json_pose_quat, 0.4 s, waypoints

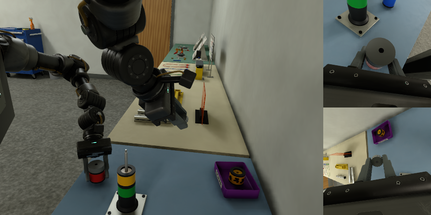R 539 -99 297, 67 23 -71, -27 -81 -52, 26. L 345 89 32, -2 -79 -62, -100 2 0, 49. Base. Camera 312 -558 528, 33 87 -37, 94 -34 4
{"right": {"position": [0.539, -0.099, 0.297], "rotation": [0.207, -0.897, 0.226, -0.319], "gripper": 0.026}, "left": {"position": [0.345, 0.089, 0.032], "rotation": [0.313, 0.628, -0.644, 0.306], "gripper": 0.049}, "base": [0.000, 0.000, 0.000]}

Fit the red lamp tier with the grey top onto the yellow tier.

{"right": {"position": [0.538, -0.099, 0.298], "gripper": 0.000}, "left": {"position": [0.369, 0.045, 0.178], "rotation": [0.314, 0.628, -0.644, 0.304], "gripper": 0.039}}
